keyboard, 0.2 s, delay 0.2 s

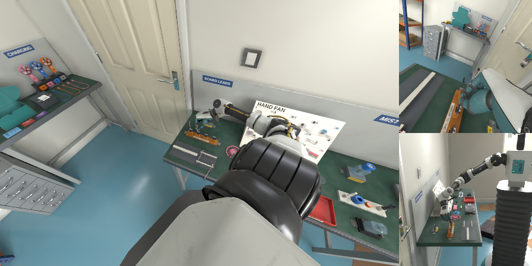R -14 645 540, -30 93 -20, -88 -19 43, 0, tips 15 39 124, 16 53 126, 7 44 69, -10 41 61, -22 40 55. Base. Head -48 52. Camera 1540, 0 79 61, 100 0 0

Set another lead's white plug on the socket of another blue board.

-
